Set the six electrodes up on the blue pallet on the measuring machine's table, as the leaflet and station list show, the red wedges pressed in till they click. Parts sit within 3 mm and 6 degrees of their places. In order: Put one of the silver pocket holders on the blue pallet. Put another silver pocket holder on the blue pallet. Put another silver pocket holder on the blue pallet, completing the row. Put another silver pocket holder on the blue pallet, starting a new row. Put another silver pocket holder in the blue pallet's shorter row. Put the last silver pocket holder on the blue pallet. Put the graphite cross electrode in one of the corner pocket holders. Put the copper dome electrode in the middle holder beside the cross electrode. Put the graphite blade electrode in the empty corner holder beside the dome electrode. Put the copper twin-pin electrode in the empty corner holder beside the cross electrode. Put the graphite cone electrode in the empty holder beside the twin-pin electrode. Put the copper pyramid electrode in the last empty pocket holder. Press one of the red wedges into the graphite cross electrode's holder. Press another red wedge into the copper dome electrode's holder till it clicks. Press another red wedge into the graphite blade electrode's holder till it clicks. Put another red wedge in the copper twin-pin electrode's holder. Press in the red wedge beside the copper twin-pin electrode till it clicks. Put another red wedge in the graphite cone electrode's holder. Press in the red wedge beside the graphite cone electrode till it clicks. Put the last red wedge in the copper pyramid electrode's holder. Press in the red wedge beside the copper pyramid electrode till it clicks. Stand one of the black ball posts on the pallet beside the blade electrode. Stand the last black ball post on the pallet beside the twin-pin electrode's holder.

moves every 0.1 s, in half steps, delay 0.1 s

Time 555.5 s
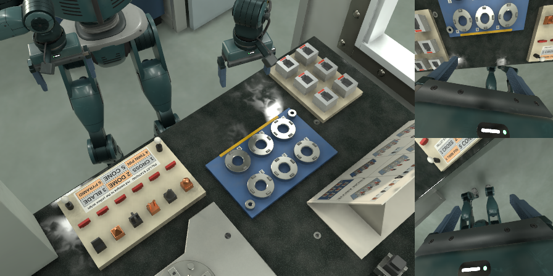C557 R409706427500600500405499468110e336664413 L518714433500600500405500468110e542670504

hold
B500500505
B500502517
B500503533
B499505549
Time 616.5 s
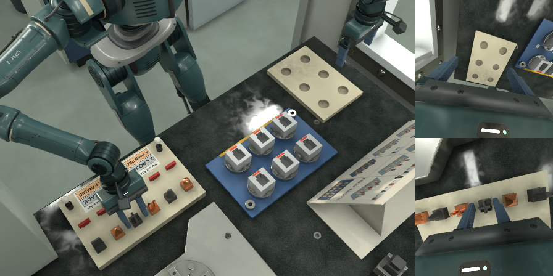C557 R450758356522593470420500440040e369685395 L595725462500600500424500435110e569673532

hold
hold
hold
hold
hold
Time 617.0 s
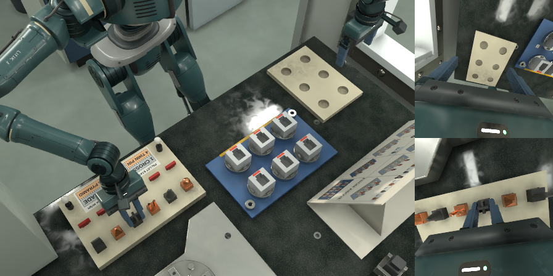C557 R449758356522593470420500440024e369685395 L595725462500600500424500435110e569673532

hold
R502480502
R504456502
R508422502
R516402505
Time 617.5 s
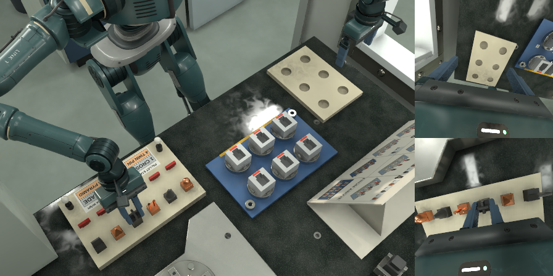C557 R450753356522593470420500440024e368685395 L595725462500600500424500435110e569673532

R537408514
R561428523e539486472
R586458534e564488461
R600482540e582492456
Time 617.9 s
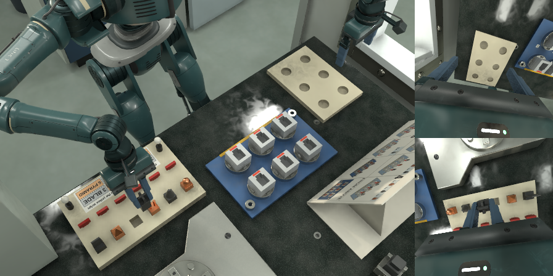C557 R459735360522593470420500440024e371682393 L595725462500600500424500436110e569673532

R606498543e594498458
R608500543500500498500e599498468
R606500545e599498474
R604498546e605496481
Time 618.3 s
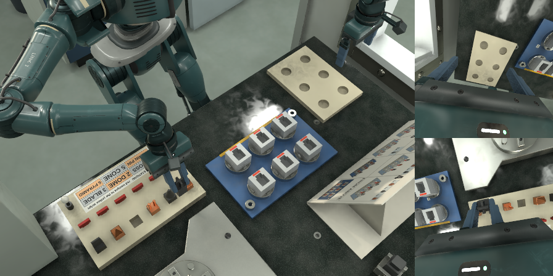C557 R481734369522593470420500440024e391681385 L595725462500600500424500435110e569673532

R604500546e608498487
R606500545e610498497
R606500543
R606500543
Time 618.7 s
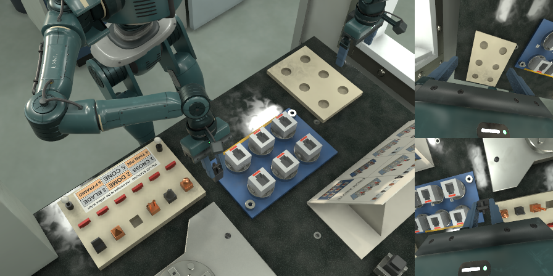C557 R503734379522593470420500440024e414680382 L595725462500600500424500435110e569673532

R606500545
R606500545
R606500543
R606500543500498498500
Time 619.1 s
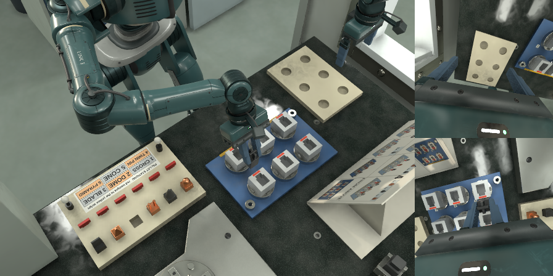C557 R526734388522593470420500440024e437681386 L595725462500600500424500435110e569673532

R606500545
R604500544
R602502544
R598504540
